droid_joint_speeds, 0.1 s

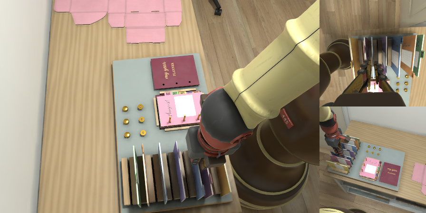R joints -6 12 38 100 0 30 -74, 521 55 925, 0 0 -100, 98 -18 0, 8. Torso joints 279. Base. Camera 670 167 1555, -14 -40 -91, -95 30 1

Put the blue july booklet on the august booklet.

[-0.02, 0.12, 0.07, -0.05, 0.00, -0.14, 0.02, 0.93, 0.000, 0.000, 0.000, 0.00]
